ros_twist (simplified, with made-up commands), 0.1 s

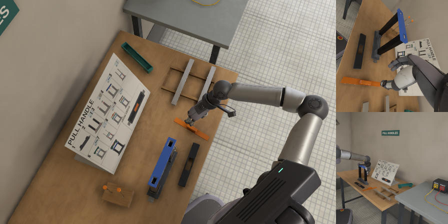R 437 -176 189, 6 -7 -100, 14 99 -6, 38, tips 12 14 105, 20 65 105, 5 65 106, -8 34 55. Base. Camera 166 187 1349, 29 -23 -93, -60 -80 1

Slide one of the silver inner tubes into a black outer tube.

twist: {linear: {x: 0.093, y: -0.105, z: -0.161}, angular: {x: -0.01, y: -0.17, z: -1.07}}
gripper: {position: 0.038}
thumb: {thumb_x: 0.000, thumb_y: 0.000, thumb_z: 0.000}
index: {index_x: 0.000, index_y: 0.000, index_z: 0.000}
middle: {middle_x: 0.000, middle_y: 0.000, middle_z: 0.000}
ring: {ring_x: 0.000, ring_y: 0.000, ring_z: 0.000}
cmd_vel: {linear: {x: 0.000, y: 0.000}, angular: {z: 0.00}}
